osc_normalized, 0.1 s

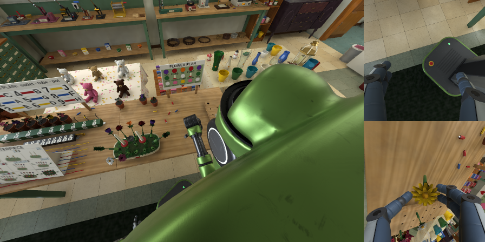R 356 -410 1005, 40 -32 -86, 90 -4 43, 48, tips 0 -33 145, 12 31 146, -12 33 146. L 159 230 707, 30 -34 -89, -78 -62 -3, 126, tips 0 75 145, 12 -74 147, -12 -74 147. Base. Head -42 57. Camera 98 -62 1811, 40 -35 -85, -67 -75 0

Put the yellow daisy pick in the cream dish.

[0.021, 0.146, -0.003, 0.015, -0.041, -0.049, 0.47, 0.000, 0.000, 0.000, 0.000, 0.000, 0.000, 0.000, 0.000, 0.000, 0.000, 0.000, 0.000, 0.000, 0.000, 0.000, -1.00, 0.000, 0.000, 0.000, 0.000, 0.000, 0.000, 0.000, 0.000, 0.000, 0.000, 0.000, 0.000, 0.000, 0.000]
